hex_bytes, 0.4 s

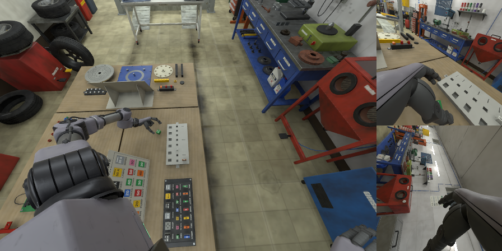R 507 493 -138, 95 30 -3, 19 -52 84, 96, tips 15 -12 123, 26 105 124, 5 106 125, -16 106 122, -40 102 103. L -240 830 443, 65 68 -34, -38 -9 -92, 81, tips 15 -1 125, 25 -97 126, 5 -98 125, -11 -40 66, -27 -38 59. Base. Camera 1763, 0 87 49, 100 0 0

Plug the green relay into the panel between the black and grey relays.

80080080080080080000080080080080080080080080080080080080080080080081580B8106C266DAE77CA8017538057F08B08078008BB802800800800800800800800800800
